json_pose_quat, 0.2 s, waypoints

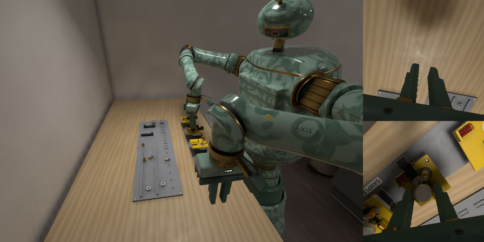R 378 -111 82, 0 0 -100, 42 91 0, 32. L 430 365 147, 0 0 -100, 100 0 0, 16. Base. Camera 567 620 495, -16 -87 -47, -99 17 1
{"right": {"position": [0.378, -0.111, 0.082], "rotation": [0.002, -0.213, -0.977, -0.001], "gripper": 0.032}, "left": {"position": [0.430, 0.365, 0.147], "rotation": [0.001, -0.708, -0.707, 0.000], "gripper": 0.016}, "base": [0.000, 0.000, 0.000]}

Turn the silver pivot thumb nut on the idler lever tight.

{"right": {"position": [0.377, -0.111, 0.083], "rotation": [0.003, 0.039, -0.999, -0.001]}}
